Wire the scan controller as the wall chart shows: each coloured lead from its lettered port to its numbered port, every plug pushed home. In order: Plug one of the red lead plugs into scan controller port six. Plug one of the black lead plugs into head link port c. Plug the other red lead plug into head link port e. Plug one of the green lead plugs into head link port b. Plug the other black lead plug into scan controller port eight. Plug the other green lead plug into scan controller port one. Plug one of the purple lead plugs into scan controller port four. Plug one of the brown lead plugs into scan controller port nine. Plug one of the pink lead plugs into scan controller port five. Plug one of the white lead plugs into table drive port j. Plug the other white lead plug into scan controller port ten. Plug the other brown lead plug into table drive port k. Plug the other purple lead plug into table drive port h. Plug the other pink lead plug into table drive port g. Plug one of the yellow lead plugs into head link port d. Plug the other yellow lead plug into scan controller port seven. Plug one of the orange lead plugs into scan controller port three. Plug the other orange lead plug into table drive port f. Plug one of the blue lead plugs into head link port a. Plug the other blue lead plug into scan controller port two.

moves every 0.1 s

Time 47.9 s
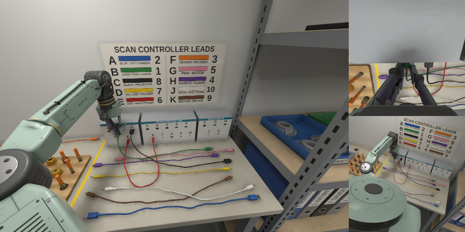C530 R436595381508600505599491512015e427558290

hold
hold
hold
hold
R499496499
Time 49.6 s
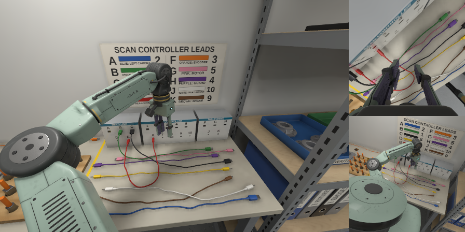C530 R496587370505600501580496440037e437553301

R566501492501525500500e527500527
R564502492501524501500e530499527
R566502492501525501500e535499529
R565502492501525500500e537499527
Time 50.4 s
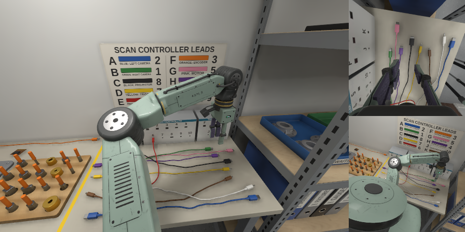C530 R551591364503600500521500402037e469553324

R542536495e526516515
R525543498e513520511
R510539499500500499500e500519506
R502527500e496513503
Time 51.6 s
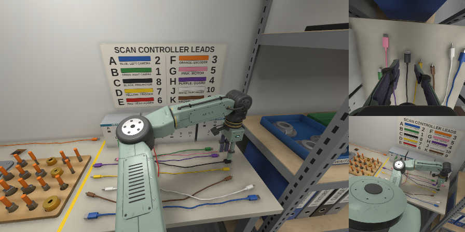C530 R560611363503600500517500402035e475562329

R499521499
R500520499
R501518499
R500514500e498504500
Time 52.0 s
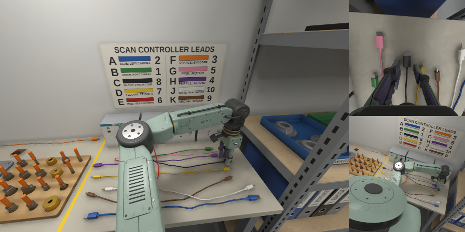C530 R560619363503600501518500402032e474567330

R500509500
hold
hold
R500500500500500500468
hold
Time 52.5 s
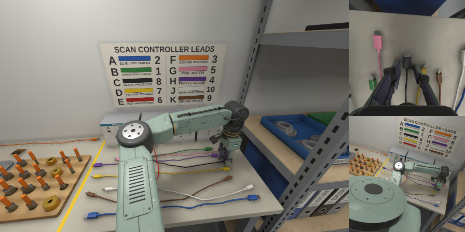C530 R560620363503600501518500402032e474567330

hold
hold
hold
hold
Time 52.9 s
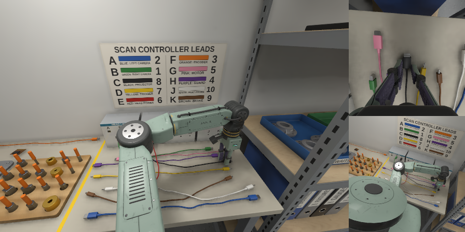C530 R560621363503600501518500402019e474567330

hold
hold
hold
hold
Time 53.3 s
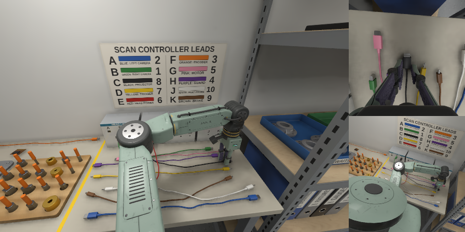C530 R560621363503600501518500402019e474567330

R500491500
R498482500500499500500
R494473501500491500500
R487470503500481500500e491481492
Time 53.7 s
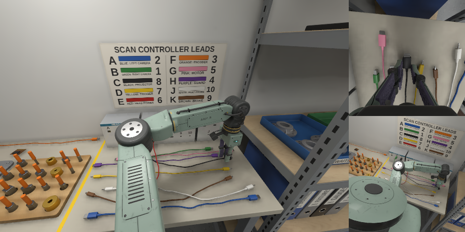C530 R559614363503600501523500403019e474564329

R475478506500473500500e482483489
R462489510500469500500e472489486
R456498511500468500500e468494484
R455500512500467500500e470493483
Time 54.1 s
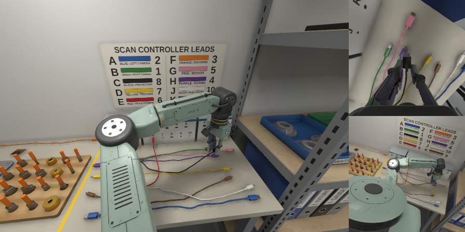C530 R545608366503600503562500421019e463558323

R456500511500467500500
R455500511499467500500
R455500511499467500500
R455500512500467501500e478493482
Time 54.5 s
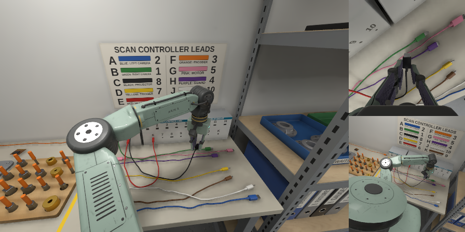C530 R525608371502600503592499460019e452557316

R456500512500468501500e481491482
R457500511500469500500e483494484
R461501512500475500500e486498487
R467502514500482501500e491500492
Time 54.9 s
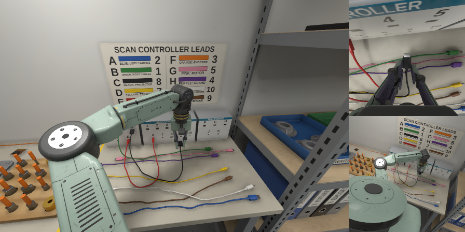C530 R507608376500600503600499503019e444555309

R477505518500490501500e498503500
R485508520e502506505
R493507515e503506505
R498503506e501502501
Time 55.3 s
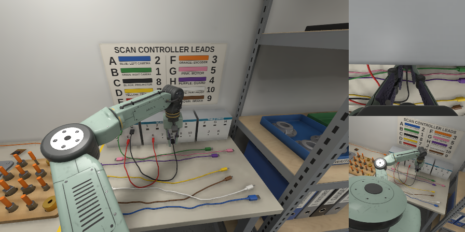C530 R500611383500600503599500512019e444557310

R500500502
R500500501
hold
hold
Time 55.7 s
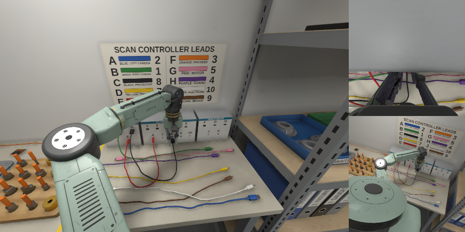C530 R500611383499600503599500512019e445557310

hold
R500499502
R500499505
R500500507500499499500
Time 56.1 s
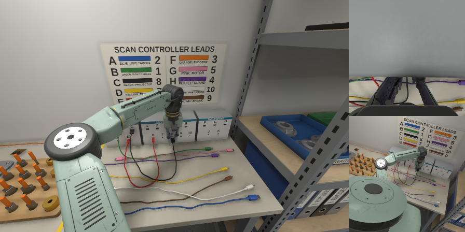C530 R500611385499600503599500512019e445557311

R499500508
R499500508501500500500
R499500507
R499500509
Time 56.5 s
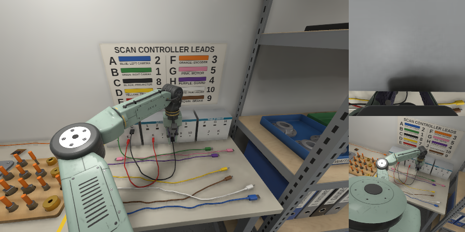C530 R499611387500600503599500512019e446558313

R499500511
hold
hold
R500500502
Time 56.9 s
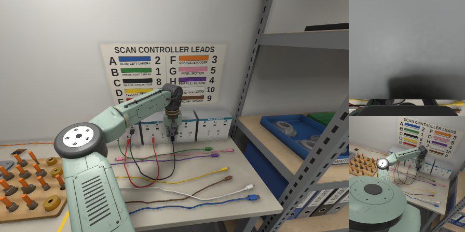C530 R499611388500600502599500512019e448558314

R500500498
hold
hold
R501499498499500500511
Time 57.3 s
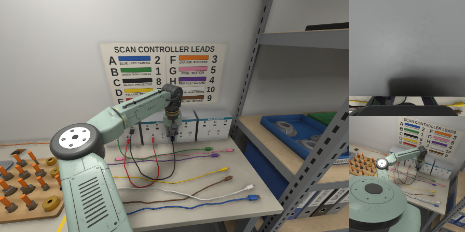C530 R499611388500600504599500512019e446558312

hold
hold
hold
R500499500
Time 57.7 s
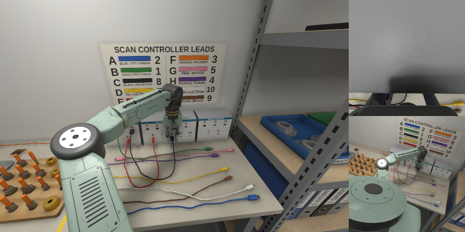C530 R500611387500600504599500512030e446558313

R500493497
R502485495500501500500e500490496
R509479492500506500500e503487497
R517478491500512500503e506489500
